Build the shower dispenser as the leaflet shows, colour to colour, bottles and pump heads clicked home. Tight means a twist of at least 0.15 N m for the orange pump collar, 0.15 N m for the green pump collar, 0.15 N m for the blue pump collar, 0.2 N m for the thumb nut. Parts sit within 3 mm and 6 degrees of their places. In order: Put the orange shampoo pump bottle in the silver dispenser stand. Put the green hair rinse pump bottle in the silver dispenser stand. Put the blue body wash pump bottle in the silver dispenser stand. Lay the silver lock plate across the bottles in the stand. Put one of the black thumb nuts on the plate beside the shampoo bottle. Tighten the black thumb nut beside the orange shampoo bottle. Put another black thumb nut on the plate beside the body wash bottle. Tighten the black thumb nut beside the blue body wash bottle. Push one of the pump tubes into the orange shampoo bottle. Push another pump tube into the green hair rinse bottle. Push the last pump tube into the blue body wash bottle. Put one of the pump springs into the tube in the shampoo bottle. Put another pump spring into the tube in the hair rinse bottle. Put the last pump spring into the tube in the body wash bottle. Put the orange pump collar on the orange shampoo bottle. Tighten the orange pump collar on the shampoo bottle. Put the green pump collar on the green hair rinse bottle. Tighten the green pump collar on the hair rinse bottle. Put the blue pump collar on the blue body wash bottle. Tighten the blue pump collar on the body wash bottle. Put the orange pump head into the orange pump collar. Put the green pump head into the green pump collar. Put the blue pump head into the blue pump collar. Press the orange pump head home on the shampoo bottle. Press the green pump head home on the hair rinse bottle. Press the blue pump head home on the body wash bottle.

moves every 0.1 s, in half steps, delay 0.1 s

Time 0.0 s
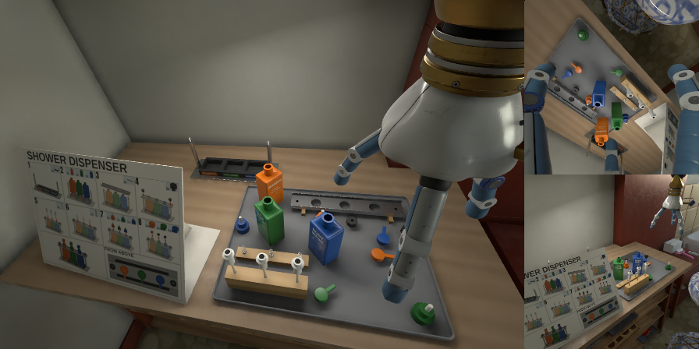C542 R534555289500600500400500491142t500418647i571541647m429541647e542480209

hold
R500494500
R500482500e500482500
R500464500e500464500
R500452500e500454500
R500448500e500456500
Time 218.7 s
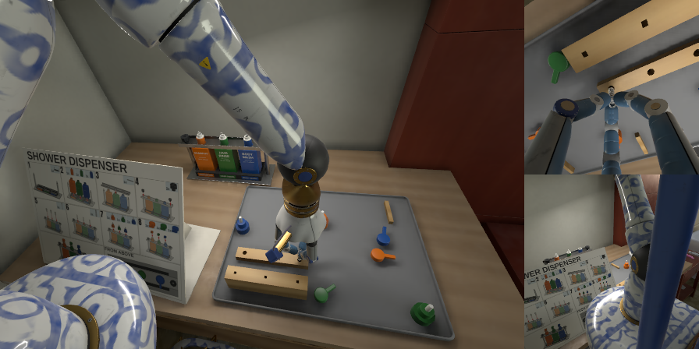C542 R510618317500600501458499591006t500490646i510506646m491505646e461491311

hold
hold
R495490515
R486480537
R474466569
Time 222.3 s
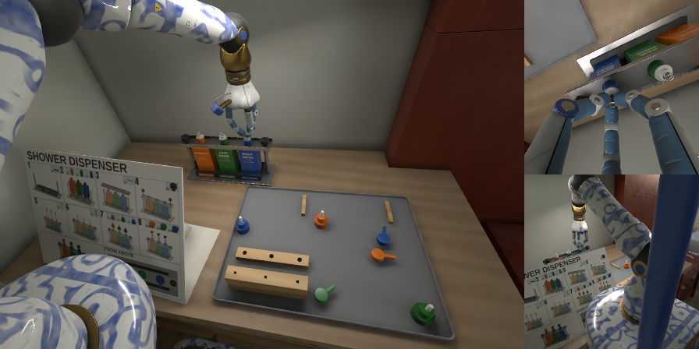C542 R481592396497600505458494590006t500490646i510506646m491505646e435503332

hold
hold
R500498500t500501499i499499499m501499499
R500496500t500500499i499500500m501500500
Rt500499500i501501500m499501500
Rt500498500i502501500m498501500
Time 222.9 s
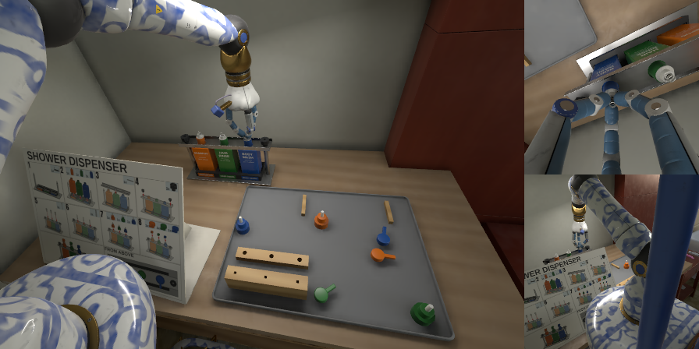C542 R480593396498600505458494590007t500489646i511506647m490506647e435504333

Rt500497501i502501500m498501500
R501498497t500497500i503501500m497502500
R506484493t500491500i507504500m493504500
R513470484500496500500t500487500i512507500m489507500
R537476461499486498500t500483500i515509500m485508500
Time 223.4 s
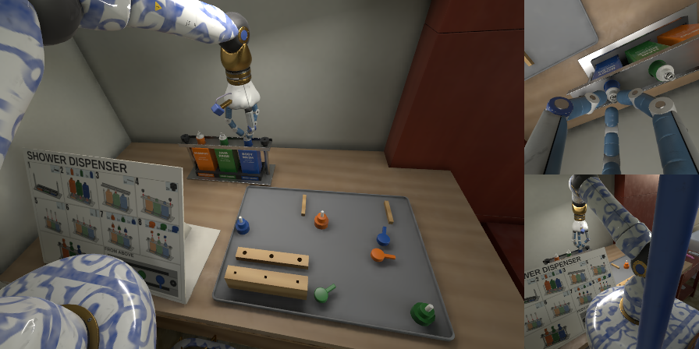C542 R481591395498600505457494590020t500482646i516509646m485509646e435503332

R561494435499476498500t500482500i516510500m484509500
R579512415497466499500t500485500i513508500m486508500
R588524403497458499500i508504500e546484474
R588542403497458497500
R587554406497460497500
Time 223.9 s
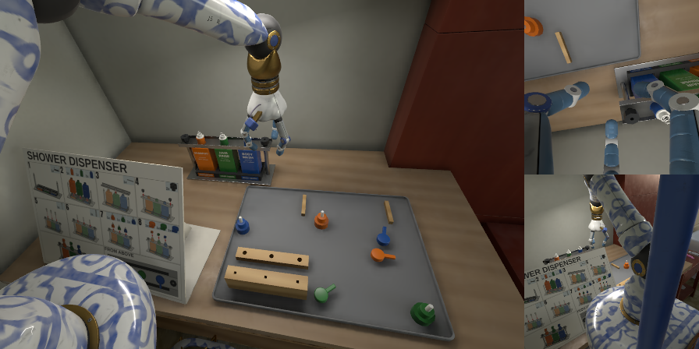C542 R499592375498600504434496575064t500460647i534520647m466520647e443497326

R586560409497460497500
R583560407499460498500
R578560411499462498500
R574556417497464497500
R558542438499472496500e546522485
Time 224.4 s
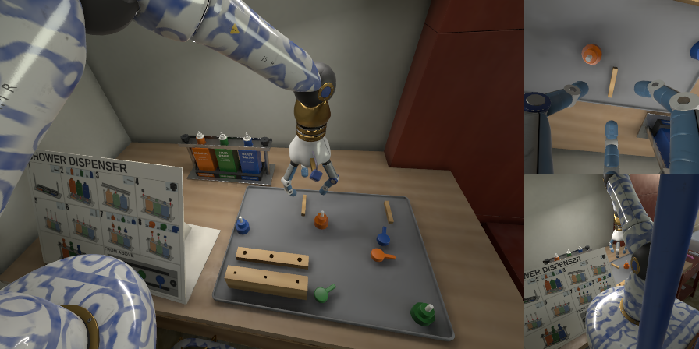C542 R521608352499600502412498547065t500459647i535520646m465520647e460500319

R538528458499482498500
R518514480
R506504493
hold
hold
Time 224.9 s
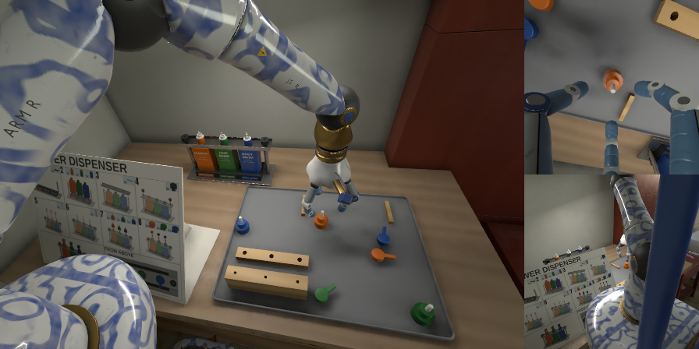C542 R528613344499600501407499537065t500459647i535520646m465520647e468503317

R499512496t500503500i498499500m502499500
R497526492t500508500i493496500m507496500
R498536494t500503500i498500500m501499500
R499538496t500502499i496498499m504498499
R499540498t500502500i498499500m502499500
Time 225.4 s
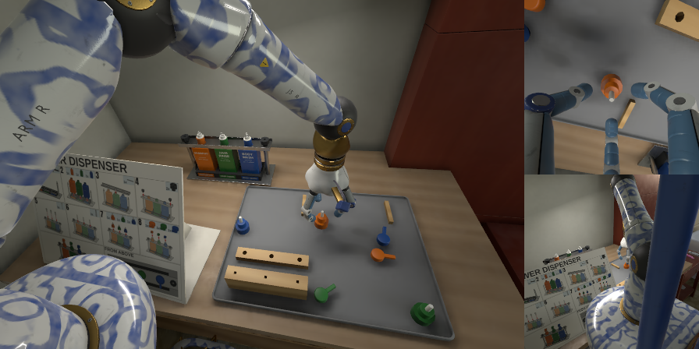C542 R527619343499600501407499537056t500464647i531518647m468518647e469505317

R500540500t500505500i496498500m504498500
R500538500m504498500
R500530500t500504500i496498500m504498500
R500518500t500502500i498499500m502499500
Rt500502500i497498500m502499500
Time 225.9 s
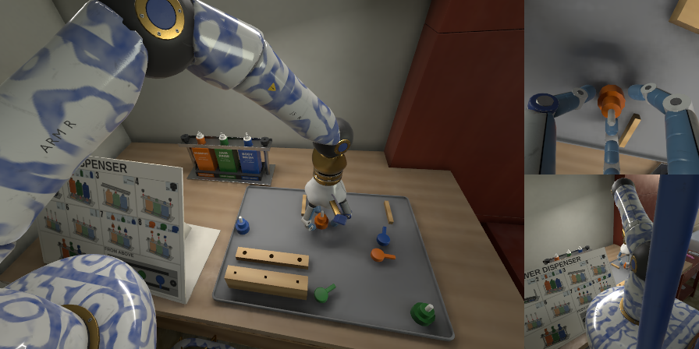C542 R527628343499600501407499537046t500470646i527516646m473516646e472511319

Ri499499500m501499500
Rt500502499i498499499m502498499
Rt500502500i498499500m502499500
Rt500504500i497498500m503498500
Rt500503501i497498501m503499501
Rt500504501i497498501m503498501
Rt500504500i496498500m504498500
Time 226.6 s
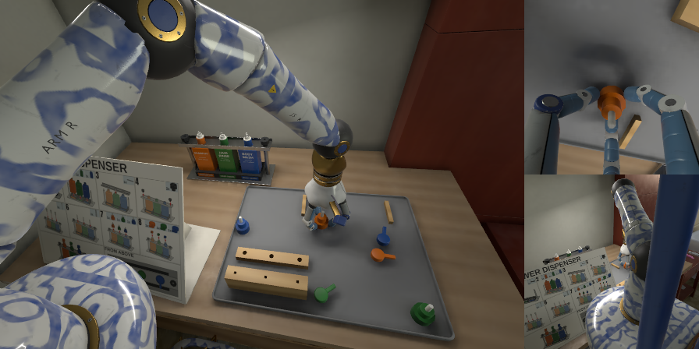C542 R527629343500600501407499537036t500475647i522513647m477513647e472512319

Rt500501500i499500500m505497500
Rt500502499i498499499m501499499
Rt500507498i492495497m507496497
Rt500511496i487492494m512493494
hold
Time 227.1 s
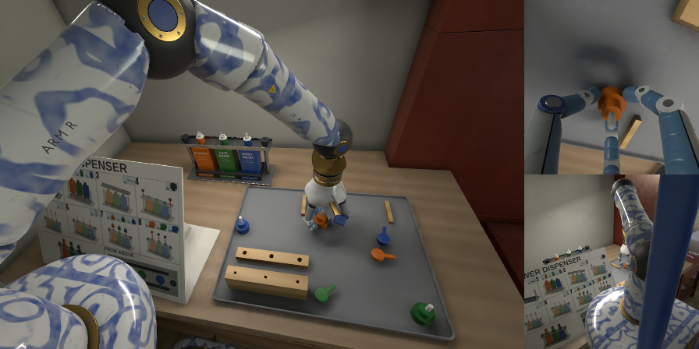C542 R527629343500600501407499537031t500477647i521512647m479512647e472511319

R499498498
R499486498
R500474500
R500470500
R500472500498498501500
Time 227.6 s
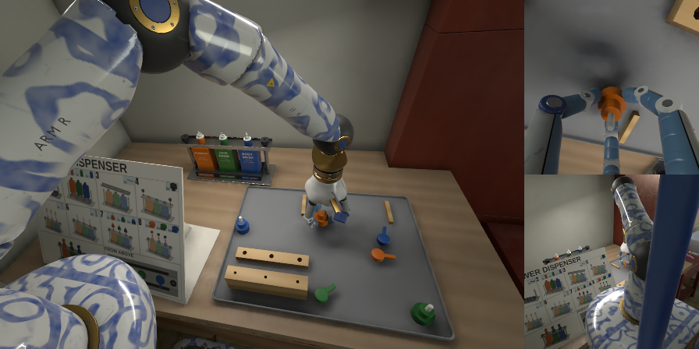C542 R527625343500600501407499537030t500478647i520512646m480512646e471510318

R500482500
hold
hold
R483490513500496500500e482492509
R463478527500490500500
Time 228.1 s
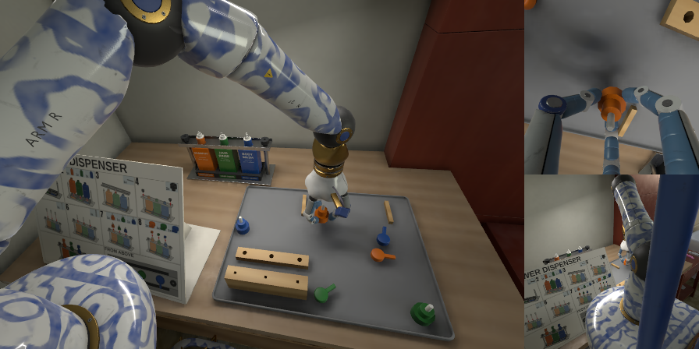C542 R527622343500600500407499537030t500478647i520512646m480512646e470508318

R438464545502482499500
R419452558502474499500
R405444567502470499500
R402442570500470500500t500511495i487492494m514493493
R400442571500470500500t500512495i486492494m515492493e429462505
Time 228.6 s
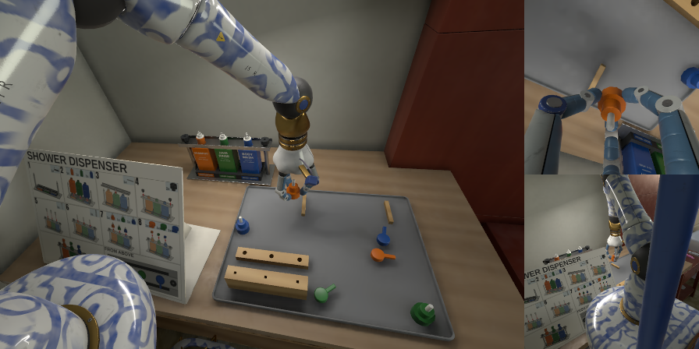C542 R508611357501600502401500517030t500478647i520512646m480512646e458498320

R399440572501468502500t500513494i484491492m517491492e431468504
R398440570503468501500
R401442571502470499500
R401442571502470499500m516490492
R402444570500470500500
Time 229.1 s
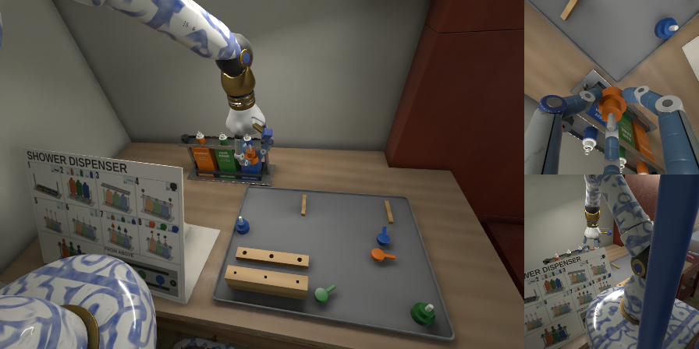C542 R484597374501600503400501492030t500478646i520512646m480512646e441489320

R414450562500472500500
R422460555503474501500
R422476555503474501500
R417490558502474499500e465516521
R412504562502476499500e462526529
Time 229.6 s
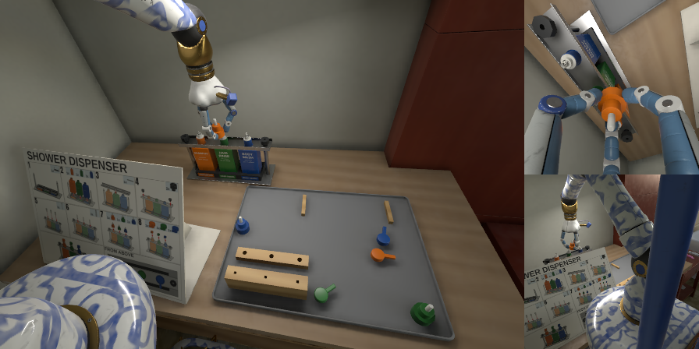C542 R459585392500600505407502464030t500478646i520512646m480512646e431488321

R414510562502478499500
R438514544502484499500
R465516526502492499500
R485524510
R496530501
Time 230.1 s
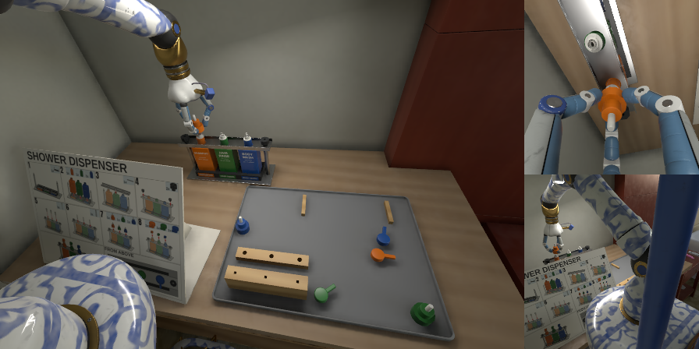C542 R444588403501600505412503452030t500478646i520512646m480512646e424494327

R502522499
R502508499
hold
hold
R501504502498498501500
R501510502
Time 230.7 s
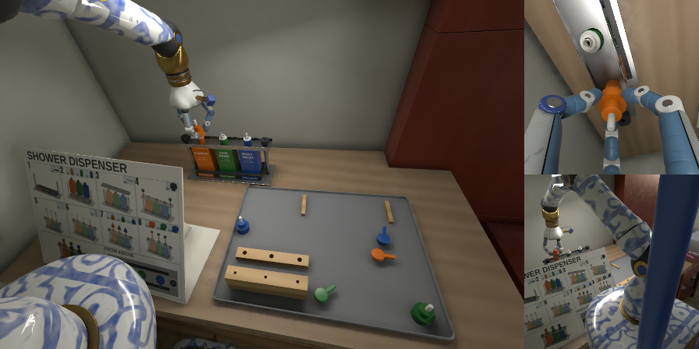C542 R443592403500600506412503452030t500478646i520512646m480512646e424496329

R501510502
R499508498
R499506498
R500508500
hold
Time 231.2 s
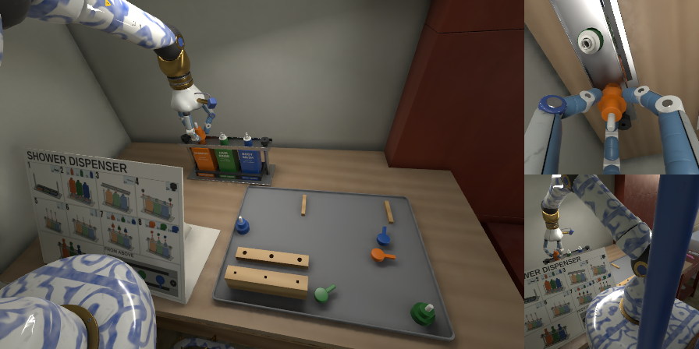C542 R443595403500600505413502451030t500478646i520512646m480512646e424497330

hold
R500500500
hold
R500500500500506500500
R500502500500532500500
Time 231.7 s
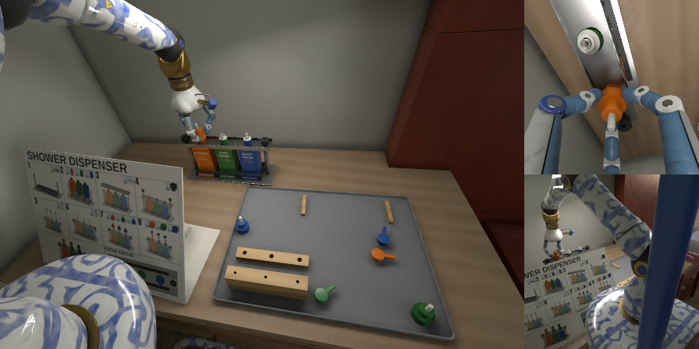C542 R443595403500600505413502451029t500478646i520512646m480512646e424498330

R500502500500564500500
R500502500500592500500
R500502500500610500500e463514509
R499502498500616500500t500512495i482494492
R499502498500618500500i479498492m510484493
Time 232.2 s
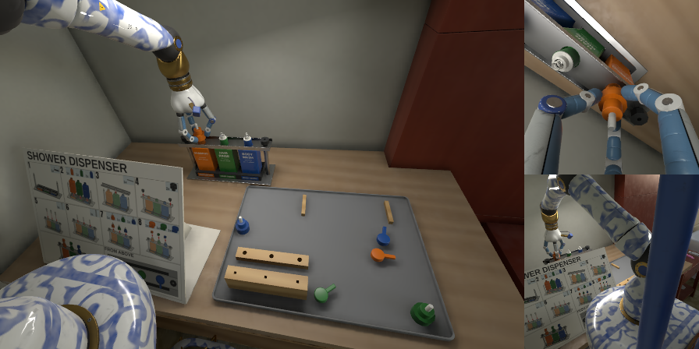C542 R443595404502600504400502500030t500478646i522509646m483515646e419499331

R499500498500618500500i478502493m508481493
R500500500500616500500e472524510
R500500500501616502500i484498494m514483492
R500498500501618502500
R502498499498616501500i487494494m518487491e481526511
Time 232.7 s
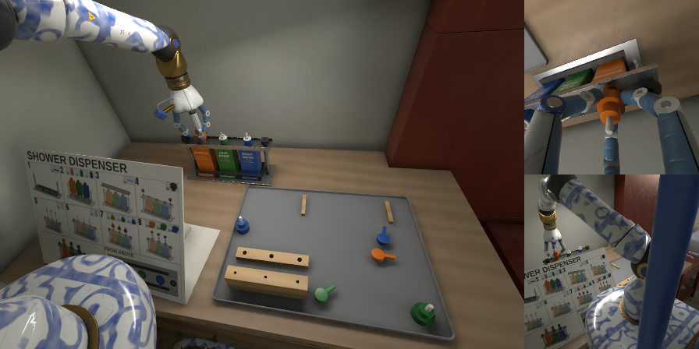C542 R443596403504600500450502587030t500478646i517512646m477513647e411504333

R502498499498616501500
R503498501500616500500
R502498499501618502500
R502498499500616500500e488520507
R501498497500616500500
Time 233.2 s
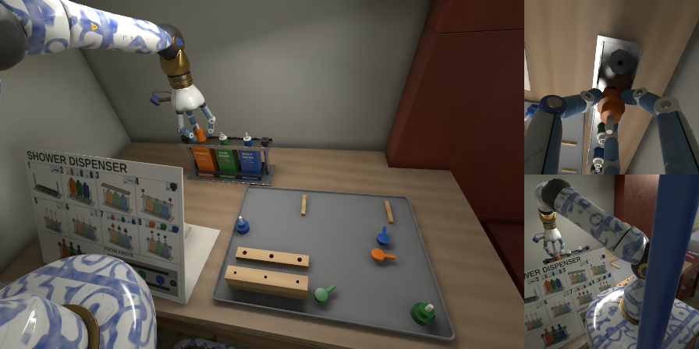C542 R443596403501600496560503580030t500479646i517512646m478513647e408510336

R499498498500616500500
R501498497503618501500
R502498499503616501500e486512503
R499498498500616500500
R499498498500616500500
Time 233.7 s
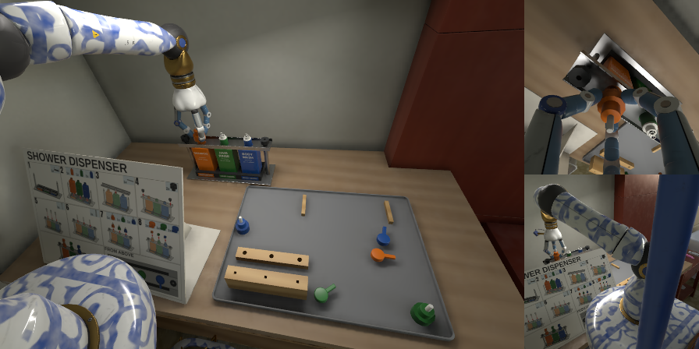C542 R443596404497600498599503487030t500478646i518512646m478513647e405514337

R499498498500616500500
R497498499501616502500e480510499
R497498499501618502500
R497498499500616500500t499512495m518485490
R497498499500614500500t499512495m517485491
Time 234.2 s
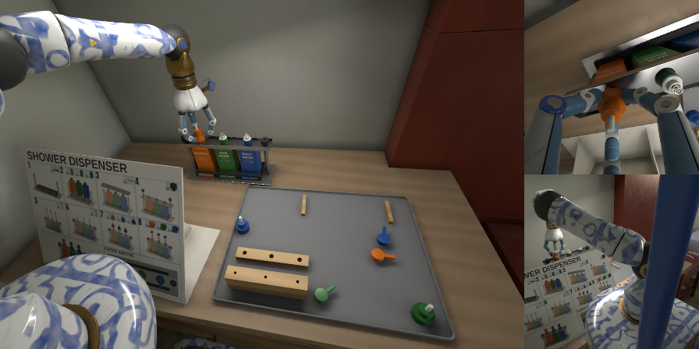C542 R443596403495600501537503407030t500479646i518512646m479513646e401517337

R496498501500602500500e477514496
R496498501500584500500
R496498501500550500500
hold
hold
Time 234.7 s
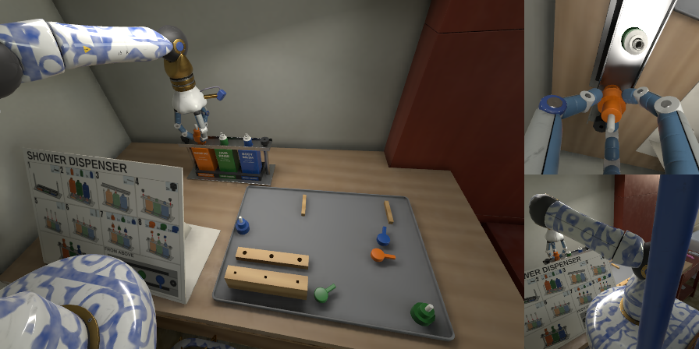C542 R444596403497600504459502409030t500478646i519512646m479513646e397519337

hold
hold
Rt499511496i488496495m514488493
R496500501t500504498i495498498m506495497
R496498501t500499500i501500500m499500500
R496496501499494498500t500499500i501501500m499500500
